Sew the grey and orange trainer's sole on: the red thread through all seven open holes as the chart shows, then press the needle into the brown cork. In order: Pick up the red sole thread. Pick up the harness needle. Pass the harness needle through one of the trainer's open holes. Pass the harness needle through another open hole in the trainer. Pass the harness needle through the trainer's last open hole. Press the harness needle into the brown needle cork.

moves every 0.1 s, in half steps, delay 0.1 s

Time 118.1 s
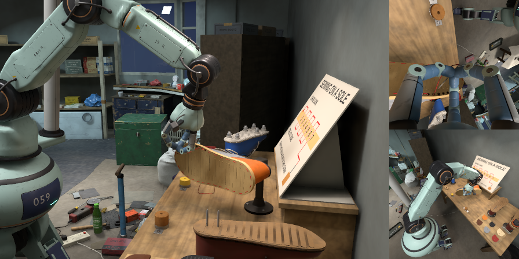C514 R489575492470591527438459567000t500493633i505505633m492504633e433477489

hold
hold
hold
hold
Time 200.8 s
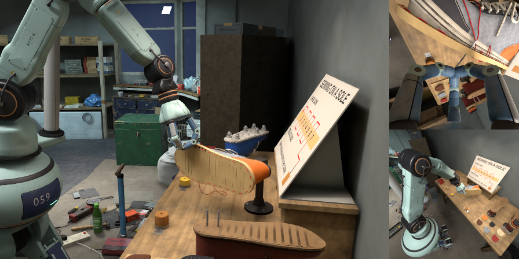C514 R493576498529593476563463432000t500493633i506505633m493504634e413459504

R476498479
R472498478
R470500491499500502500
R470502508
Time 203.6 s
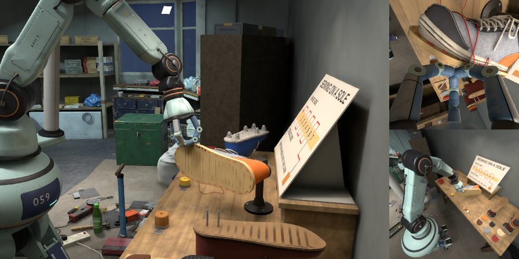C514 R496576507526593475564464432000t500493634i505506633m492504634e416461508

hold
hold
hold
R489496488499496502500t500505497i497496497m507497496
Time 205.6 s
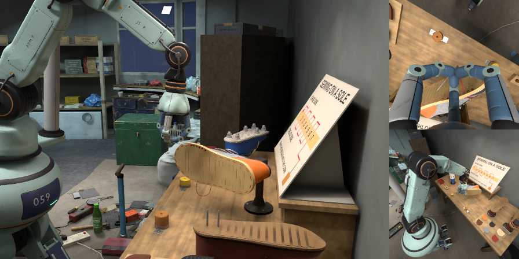C514 R483570494487599500508501600000t500493634i505506632m493504634e418462498

R501516496535418509500
R503518499538416505500
R508516503539420500500
R512514508533436498500
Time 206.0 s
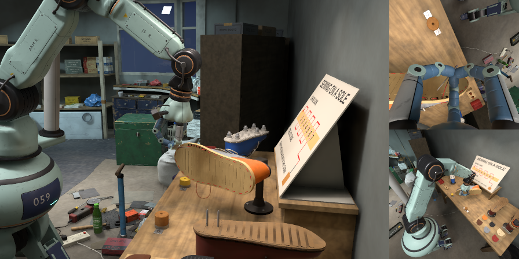C514 R483573494478596516450475583000t500493634i505506632m493504634e424468494

R515516510524454497500
R509510508512478496500
R502502504504494498500
hold
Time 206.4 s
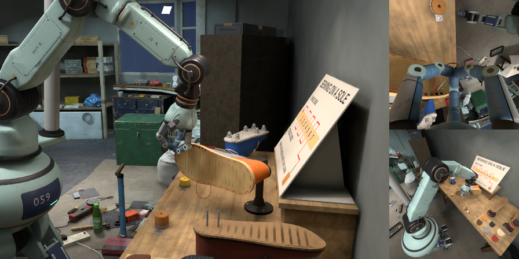C514 R485575496475595521433467567000t500493634i505506632m493504634e428471493

R500500500
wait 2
R504500501501494498500
R508498503502490497500
R508500506501492498500
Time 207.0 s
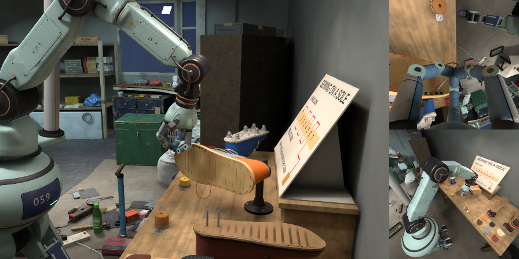C514 R485575496476595521432468566000t500493634i505506632m493504634e428471493

R505502506
R503504507
R502504508
R502504508
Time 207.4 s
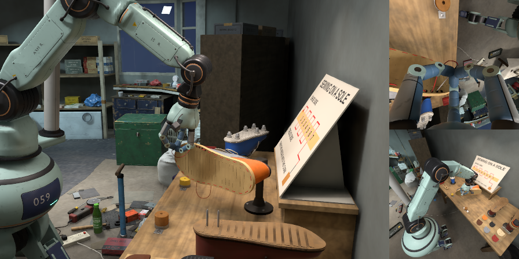C514 R487576498476595521429468563000t500493634i505506632m493504634e429472494

R504504508
R507502507
R509500508
R514498512
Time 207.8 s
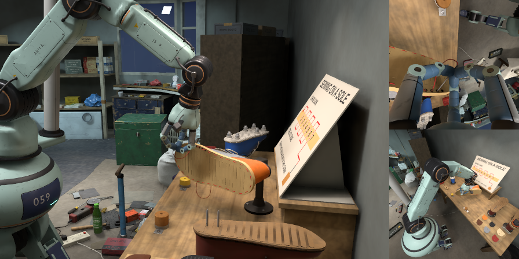C514 R488576499476595521429468563000t500493634i505506632m493504634e430473494

R519498518
R524500521
R527500524
R521500522
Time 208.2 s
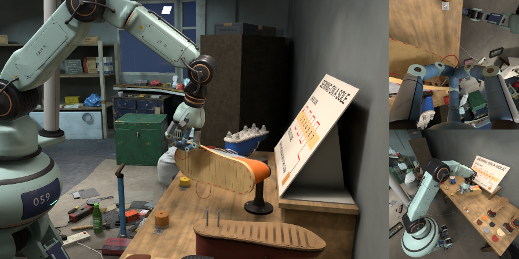C514 R492576503476595521429468563000t500493634i505506632m493504634e433475496

R515500517
R509500508
hold
hold
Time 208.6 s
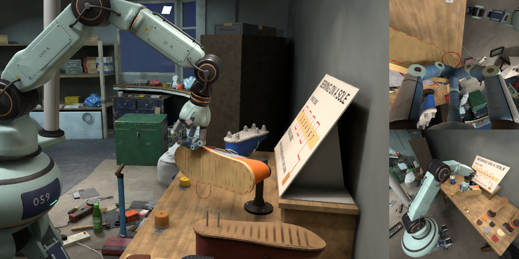C514 R495576506476595521429468563000t500493633i505506632m493504633e434477497

hold
Rt500503497i498496497m504498496
R502502501t500498498i503499499m499500498
Rt500494499i507501500m495503499
Rt500493500i507501501m494503500
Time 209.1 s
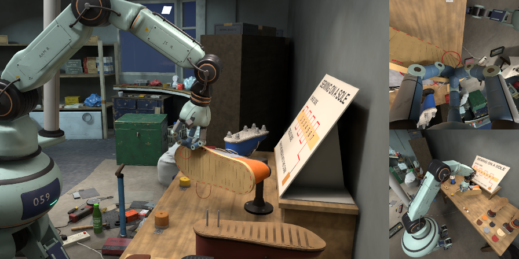C514 R495576506476595521429468563001t500492632i506506632m493504632e434477497

R500500500i505502501m494504501
Rm494503502
Rm495502502
hold
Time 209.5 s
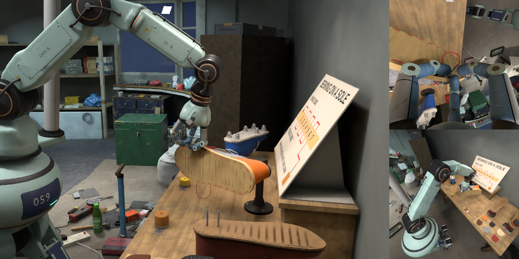C514 R495576506476595521429468563012t500485633i512507633m489507631e434477497

R501486503493498500500m496501502
R503470509486498500500m496501502
R522474532481496499500m498500501
R543492554480496498500m501499500
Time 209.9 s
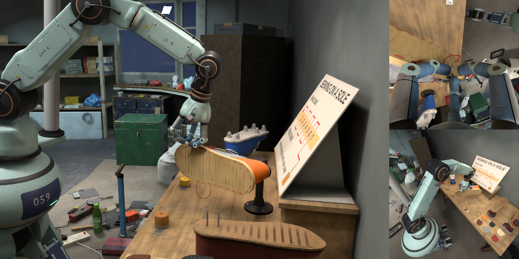C514 R496572508476596514429473565015t500485633i513507633m485508633e434476501

R538518543482498497500m502499500
R516534516487498498500
R501526498
R498510496
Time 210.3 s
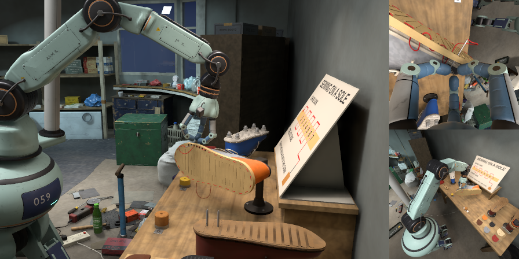C514 R502576514476597502427481566014t500485633i512508632m487507633e438481506

hold
Ri502499502
hold
Rt500505500i498497502m505497500
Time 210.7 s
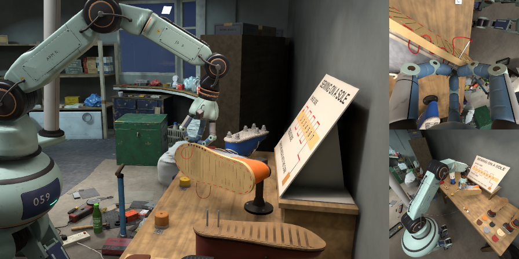C514 R502576514477597502427481566013t500485632i511508631m487507633e438480506

R501504498
R502506497t500505500i498497501m505497499
R502504497t500505500i497497500m505497499
Rt500504500i497497500m505498499
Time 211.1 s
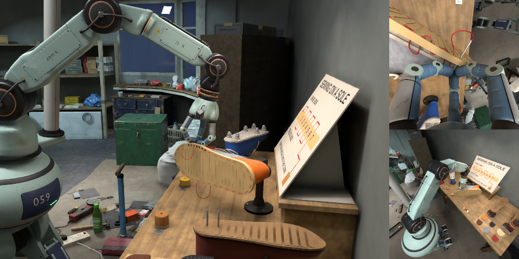C514 R502576514477597502427481566004t500490632i508506632m491505633e438481506

Rt500499500i497497501m505498500
Ri497497500m505497499
Ri496496500m506497499
hold
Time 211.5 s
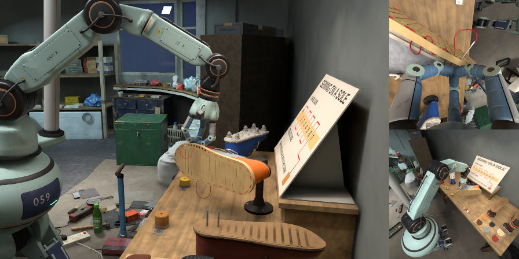C514 R502576514477597502427481566000t500490633i506504633m494503634e438481506

Ri495497500
R503504499i495496499
R508504506502502494500t500503498i496497497m507497495
R514502512504506488500t500508495i490494491m513494489
